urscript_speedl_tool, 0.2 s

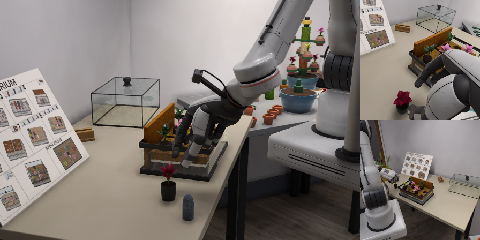R 8 421 1047, -41 91 -10, -21 1 98, 20, tips 21 34 176, 30 99 178, 8 52 100, -13 48 93, -28 49 85. Base. Camera 526, 0 30 95, 100 0 0

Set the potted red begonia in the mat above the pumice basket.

speedl(in_tool([-0.054, 0.000, 0.113, 0.00, 0.00, 0.00]), a=5)
rq_move(219)
set_thumb([0.000, 0.000, 0.000])
set_index([0.000, 0.000, 0.000])
set_middle([0.000, 0.000, 0.000])
set_ring([0.000, 0.000, 0.000])
set_little([0.000, 0.000, 0.000])
set_base([0.000, 0.000, 0.00])
